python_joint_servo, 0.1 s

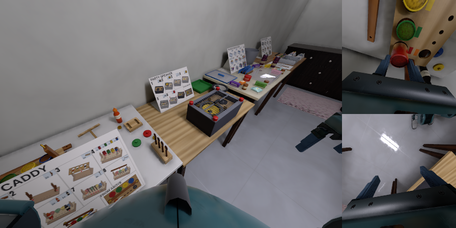R joints 25 106 -27 115 103 -83 17, 325 -462 283, 0 0 -100, 0 100 0, 110. L joints 113 102 -128 70 77 -79 113, 207 734 129, -19 16 -97, -64 -77 0, 47. Torso joints 471. Base. Camera 113 4 605, 74 3 -67, 4 -100 0
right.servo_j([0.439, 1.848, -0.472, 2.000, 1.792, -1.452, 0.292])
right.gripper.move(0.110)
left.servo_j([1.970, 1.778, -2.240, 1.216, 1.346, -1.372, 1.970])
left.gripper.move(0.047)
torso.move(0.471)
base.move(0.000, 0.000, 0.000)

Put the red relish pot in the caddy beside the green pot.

right.servo_j([0.438, 1.847, -0.475, 2.000, 1.789, -1.449, 0.293])
left.servo_j([1.883, 1.736, -2.274, 1.186, 1.424, -1.275, 1.982])
left.gripper.move(0.037)
torso.move(0.473)
